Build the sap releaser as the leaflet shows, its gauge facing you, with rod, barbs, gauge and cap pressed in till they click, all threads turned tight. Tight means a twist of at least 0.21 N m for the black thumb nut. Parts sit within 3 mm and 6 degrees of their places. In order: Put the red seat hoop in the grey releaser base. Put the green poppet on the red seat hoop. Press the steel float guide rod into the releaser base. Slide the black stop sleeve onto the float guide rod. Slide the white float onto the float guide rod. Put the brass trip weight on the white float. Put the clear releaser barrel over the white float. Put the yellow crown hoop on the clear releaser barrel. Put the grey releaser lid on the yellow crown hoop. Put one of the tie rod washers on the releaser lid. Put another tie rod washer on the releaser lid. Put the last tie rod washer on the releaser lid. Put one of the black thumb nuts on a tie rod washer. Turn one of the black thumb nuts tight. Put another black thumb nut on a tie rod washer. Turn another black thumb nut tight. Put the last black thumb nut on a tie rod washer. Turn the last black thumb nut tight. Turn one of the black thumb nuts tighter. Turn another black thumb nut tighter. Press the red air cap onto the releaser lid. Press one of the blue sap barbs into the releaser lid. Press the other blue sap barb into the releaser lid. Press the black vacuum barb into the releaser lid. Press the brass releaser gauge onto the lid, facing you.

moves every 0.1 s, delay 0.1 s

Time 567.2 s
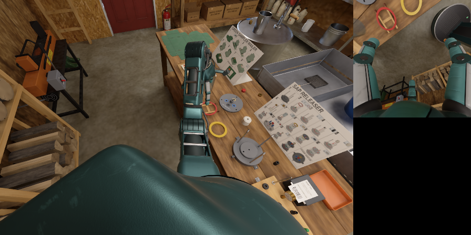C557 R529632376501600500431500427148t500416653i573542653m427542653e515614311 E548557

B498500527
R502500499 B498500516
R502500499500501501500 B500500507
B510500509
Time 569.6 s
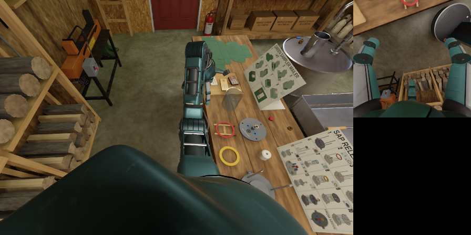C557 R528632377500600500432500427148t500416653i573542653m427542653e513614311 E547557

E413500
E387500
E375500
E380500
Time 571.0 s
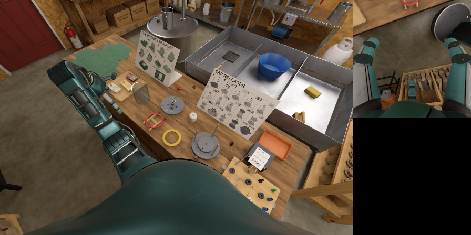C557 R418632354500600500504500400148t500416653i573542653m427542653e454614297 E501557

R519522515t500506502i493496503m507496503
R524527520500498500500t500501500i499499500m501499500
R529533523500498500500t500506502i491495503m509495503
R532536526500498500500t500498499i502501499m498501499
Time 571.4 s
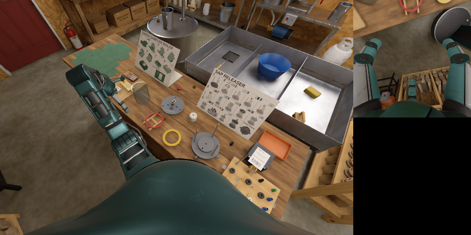C557 R426641360500600500506500400143t500420654i569540654m431540654e461618299 E501557

R533538526500498500500i503502498m497502498
R533538527501498500500
R533538527501498500500
R533538526501498501500
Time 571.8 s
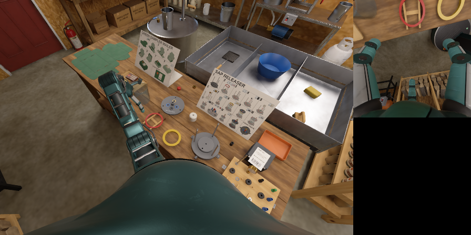C557 R440657372500600499509499400146t500418653i570541653m430541653e471622300 E501557

R530534524501498501500
R527530522501498500500
R521525518
R516522513501499500500
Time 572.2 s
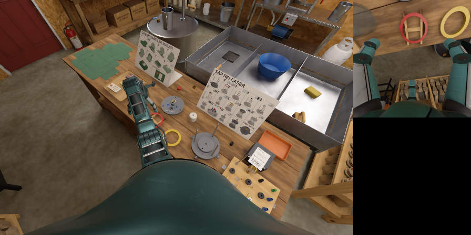C557 R453672382500600500512500401148t500417653i571541652m429541652e478622304 E501557

R510518508
R504514503
hold
R500502500
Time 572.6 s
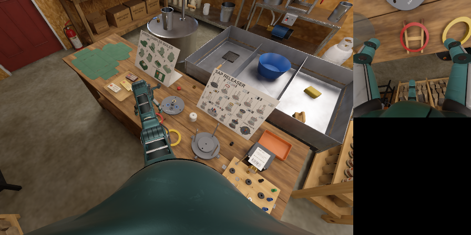C557 R458680386500600500513500401148t500417653i571541652m429541652e481621306 E501557

hold
hold
R499500500
R500504499e500504500
R500511500e500511500
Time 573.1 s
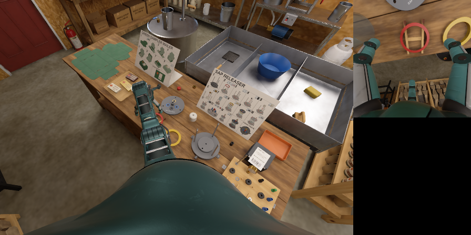C557 R458680386500600500513500401148t500417653i571541652m429541652e481621306 E501557

R500519500e500518501
R500524500e500520501
R500524500e500519501
R500521500e500518501
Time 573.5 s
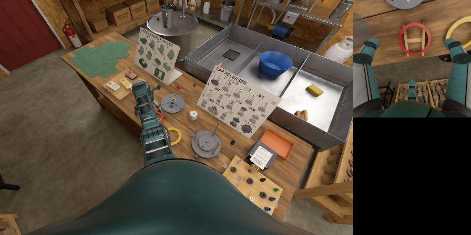C557 R458682386500600500513500401148t500417653i571541652m429541652e481621306 E501557

R500518500e500519501
R500518500e500520500
R500520500e500520500
R500520500e500520500
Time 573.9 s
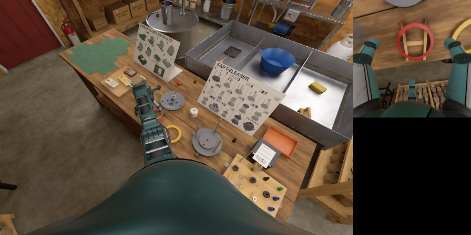C557 R458682386500600500513500401148t500417653i571541652m429541652e481621306 E501557

R500519500e500520500
R500517500e500520500
R500513500e500520500
Re500512500
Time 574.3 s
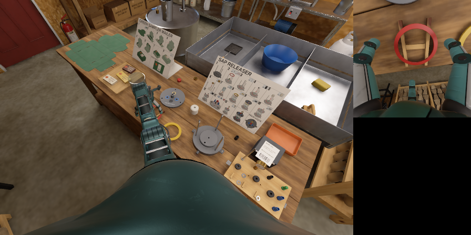C557 R458682386500600500513500401148t500417653i571541652m429541652e481621306 E501557

hold
hold
hold
hold
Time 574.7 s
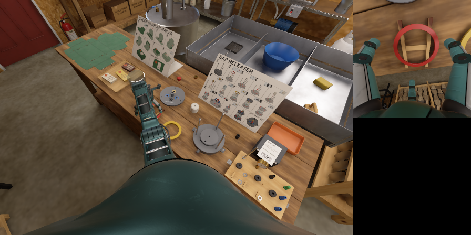C557 R458680386500600500513500401148t500418653i571541652m429541652e481621306 E501557

R504505499
R508510499499500500500
R509513499
R508512500500499500500
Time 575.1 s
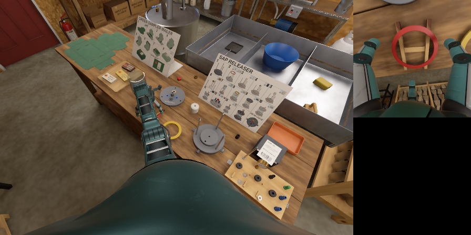C557 R459682386500600500513500401148t500418653i571541652m429541652e482622305 E501557

R505514499
R502514499
R500512500
R500509500
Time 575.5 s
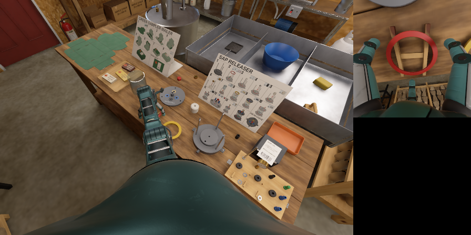C557 R461688385500600500514500401148t500418653i571541652m429541652e482622305 E501557

R500505500
hold
hold
Rt500503500i497498500m503498500
Rt500506500i495497500m505497500
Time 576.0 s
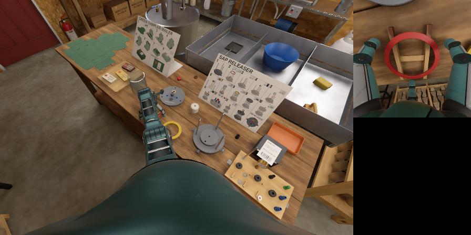C557 R461691386500600500513500401148t500418653i571541652m429541652e482622306 E501557

Ri495497500m505497500
Rt500503500i496497500m505497500
Rt500502500i495497500m505497500
Rt500502500i496497500m504497500
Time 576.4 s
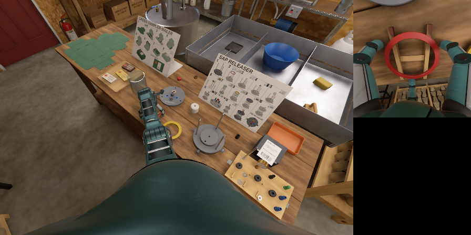C557 R461691385500600500513500401133t500424653i564537652m436537652e482622306 E501557

Rt500503500i496497500m504497500
Rt500504500i495497500m505497500
Rt500504500i495497500m505497500
Rt500504500i500500501m500500501
Rt500504499
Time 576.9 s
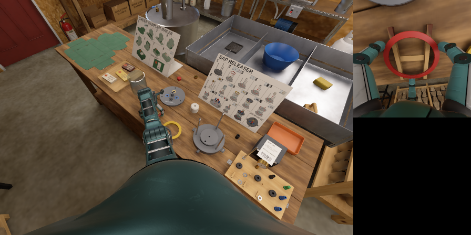C557 R461691385500600500513500401122t500429653i559534652m441534652e482622306 E501557

Rt500504501i490494501m510494501
Rt500510501i479488500m521488500
Rt500517502i472484499m528484499
Rt500517501i474485499m526485499
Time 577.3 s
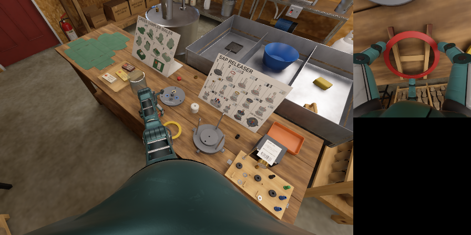C557 R461691386500600500513500401119t500432653i558534653m442534653e482622306 E501557

hold
Ri474486499
Ri474486499m526486499
Ri474486499m526486499
hold
R500496500e500494501
R500488500i474486499m526486499e500486501
R500479500i474487499m526487499e500480501
R500474500i474487499m526487499e500478500
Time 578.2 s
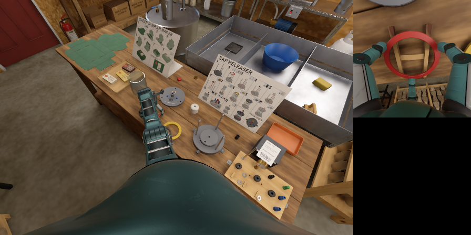C557 R461691385500600500513500401119t500432653i558534653m442534653e482622306 E501557

R500473500i474487499m526487499e500479500
R500476500i474487499m526487499e500480500
R500479499i474487499m526487499e500480500
R500480499i474487499m526487499e500478500
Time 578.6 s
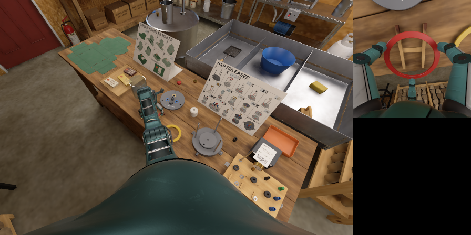C557 R461689386500600500513500401119t500432653i558534652m442534653e482622306 E501557

R500483500i474487499m526487499e499476502
R500491500i474487499m526487499e499483502
Ri473487499m526487499e500494501
Ri473487499m527488499
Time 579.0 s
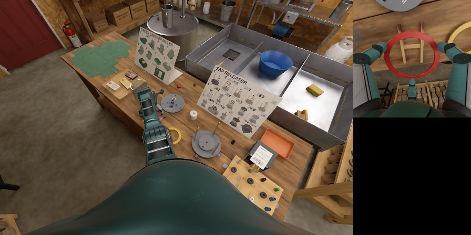C557 R461691386500600500513500401119t500432653i558534652m442534653e482622306 E501557

Ri473488499m527488499
Ri473488499m527488499
Ri473488499m527488499
R506495497500503500500i473488499m527488499
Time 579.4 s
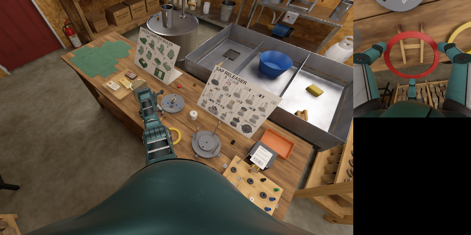C557 R461691385500600500513500401119t500432653i558534652m442534653e482622306 E501557

R515490492500506500500i473488499m527488499
R525484486500510500500i473488499m527488499
R533479481500514500500i473488499m527488499
R541474477500518500500i473488499m527488499
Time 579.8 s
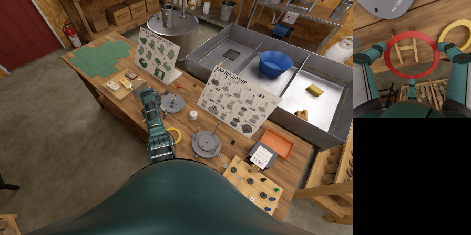C557 R469686381500600500502500400119t500432653i558534652m442534653e485627301 E501557

R546471474499520500500i473488499m527488499
R548470473499521499500i473488499m527489499
R548470473499521499500i473489499m527489499
R548470473499520499500i473489499m527489499
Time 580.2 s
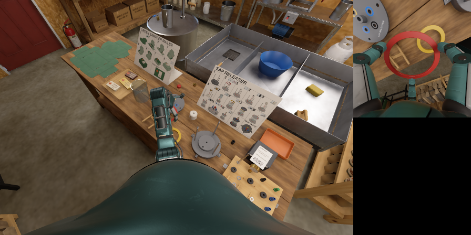C557 R488673370500600501473501404119t500432653i558534652m442534653e492635291 E501557

R548470473499520500500i473489499m527489499
R549472472499521500500i473489499m527489499
R551475471498522499500i473489499m527489499
R551478472498522499500i472489499m527489499
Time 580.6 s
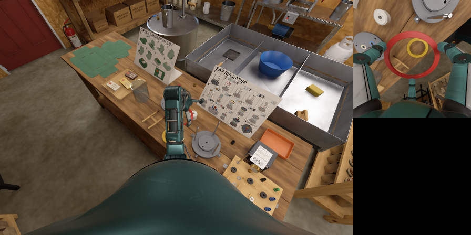C557 R509661358499600501445501417119t500432653i558534652m442534653e499638287 E501557

R550479472499522500500i472489499m527489499
R549486473499521500500i472489499m528489499
R547494474499520499500i472489499m528490499
R540504478499517499500i472490499m528490499
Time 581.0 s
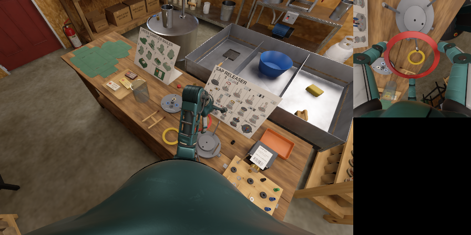C557 R530654346499600501422500438119t500432653i558534652m442534653e507638286 E501557

R531511483499513499500i472490499m528490499
R519515490499508499500i472490499m528490499
R508516495500504500500i472490499m528490499
R502511499i472490499m528490499
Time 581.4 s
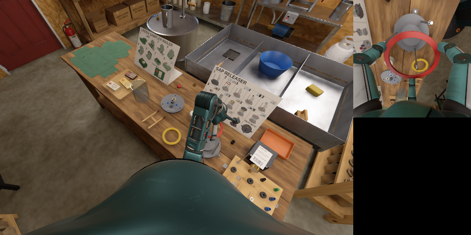C557 R542659340500600500412500452119t500432653i558534652m442534653e510640281 E501557

R500504500500500499500i472490499m528490499
Ri472490499m528490499
Ri472490499m528490499
Ri472490499m528490499
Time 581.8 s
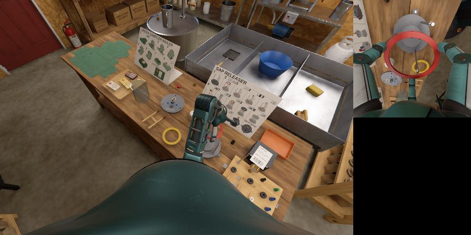C557 R542661340500600500412500453119t500432653i558534652m442534653e510641280 E501557

R503503498i472490499m528490499
R507508496i472490499m528490499
R507514496i472490499m528490499
R505518498t500515501i472490499m528490499
R502524499i472490499m528490499
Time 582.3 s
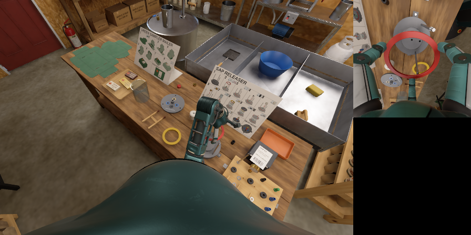C557 R544664338500600500412500453119t500432653i558534652m442534653e511642277 E501557

R500529500i472490499m528490499
R500534500i472490499m528491499
R500539500i472490499m528491499
R500540500i472490499m528491499
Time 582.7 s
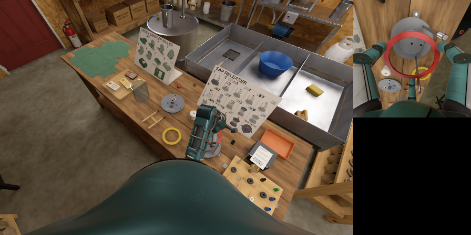C557 R545676338500600500412500453119t500432653i558534652m442534653e509644272 E501557

R500539500i472490499m528491499
R500535500i472491499m528491499
R500530500i472491499m528491499
R500525500i472491499m528491499
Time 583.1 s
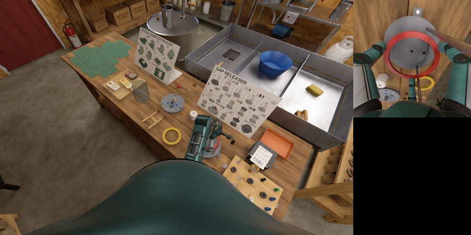C557 R545693338500600499412500453119t500432653i558534652m442534653e508645269 E501557

R500521499i472491499m528491499
R500517499i472491499m528491499
R500512500i471491499m528491499
R500507500i471491499m528491499
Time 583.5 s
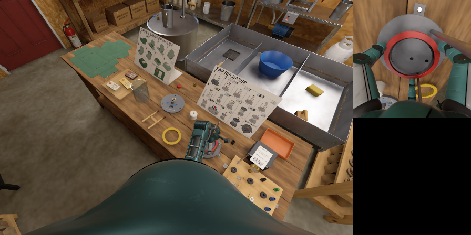C557 R545703338500600500412500453119t500432653i558534652m442534653e507645268 E501557

Ri471491499m528491499
Ri471491499m528491499
Rt500514501i471491499m528491499
Rt500513501i475490500m524490500
Rt500506501i488496501m512496501
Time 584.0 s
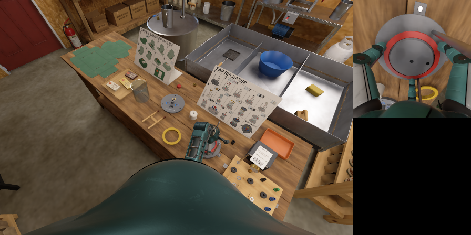C557 R545705338500600500412500453121t500431653i559534652m441534652e507645268 E501557

Rt500499500i501500500m499500500
hold
Rt500499500i501501500m499501500
Rt500498500i501501500m499501500
Rt500496500i503502500m497502500
Rt500493499i507504500m493504500
Ri506503500m494503500
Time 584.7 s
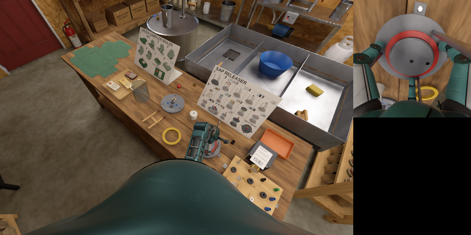C557 R545704338500600500412500453128t500427653i562536652m438536652e507645268 E501557

Rt500497500
hold
hold
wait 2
R500489500
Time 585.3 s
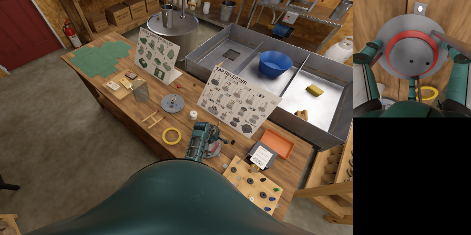C557 R545704338500600500412500453139t500422653i567539652m433539652e507645268 E501557

R500476500
R500463500
R500453500
R500445500
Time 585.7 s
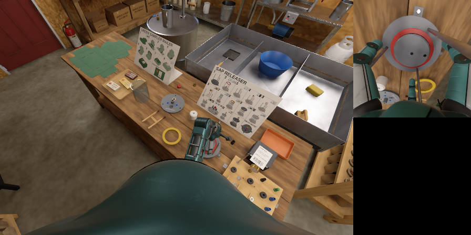C557 R545693338500600500412501453139t500422653i567539652m433539652e507645268 E501557

R500441501
R500444501
R500451500t500503500i497498500m503498500
R502461498499501500500t500509500i492495500m507496500
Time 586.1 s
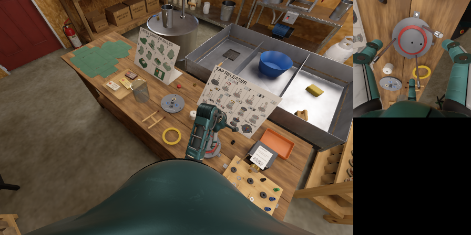C557 R545669338501600501412501453138t500423653i567539652m433539652e509643274 E501557

R506469495499503500500t500512500i489494500m510494500
R517478487499508501500i489494500m510494500
R528485479500513501500t500505499i489494500m510494500
R539495470500518500500t500504500i489494500m511494500
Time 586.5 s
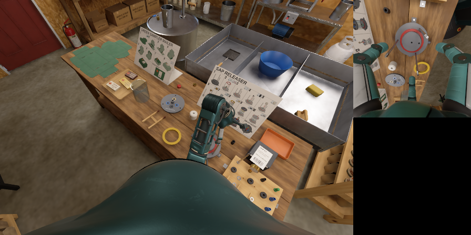C557 R550656334500600500408500460112t500435653i555532652m444532652e513640280 E501557

R546503465500521500500t500505500i489494500m510494500
R549508462500523500500t500507500i489494500m511494500
R549510462499523500500t500509500i489494500m510494500
R549511462499523499500t500509500i490494500m510494500
